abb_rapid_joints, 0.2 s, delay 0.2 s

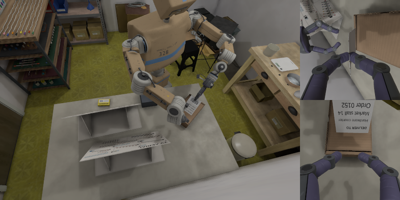R joints 101 30 -108 55 -71 48 113, 487 -228 139, -9 57 -82, 99 15 0, 29, tips 0 -23 146, 0 23 147. L joints 85 10 -75 77 -54 4 73, 468 -94 188, 13 -76 -64, -8 64 -77, 0, tips 0 5 145, 0 -6 146. Torso joints 510. Base. Camera 638 -672 973, -37 36 -85, 63 77 6
T_ROB_R: MoveAbsJ [101.3,30.1,-108.0,55.0,-71.0,47.7,113.0], vmax, fine, tool0;
T_ROB_R: g_MoveTo 29.2;
T_ROB_R: Set_thumb [0.0,-23.2,145.8];
T_ROB_R: Set_index [0.0,22.5,146.5];
T_ROB_L: MoveAbsJ [85.0,9.8,-75.0,77.4,-53.7,3.8,73.4], vmax, fine, tool0;
T_ROB_L: g_MoveTo 0.0;
T_ROB_L: Set_thumb [0.0,4.8,145.0];
T_ROB_L: Set_index [0.0,-5.9,145.9];
Set_torso [510.4];
Set_base [0.0,0.0,0.0];

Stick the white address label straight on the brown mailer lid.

T_ROB_R: MoveAbsJ [100.7,30.3,-107.0,55.8,-70.7,46.6,113.7], vmax, fine, tool0;
T_ROB_R: g_MoveTo 29.3;
T_ROB_R: Set_thumb [0.0,-23.3,145.8];
T_ROB_R: Set_index [0.0,22.0,146.5];
T_ROB_L: MoveAbsJ [83.2,9.5,-75.8,77.2,-52.3,2.8,72.1], vmax, fine, tool0;
T_ROB_L: g_MoveTo 0.4;
T_ROB_L: Set_thumb [0.0,-13.3,135.0];
T_ROB_L: Set_index [0.0,24.0,127.0];
Set_base [0.1,0.0,0.0];
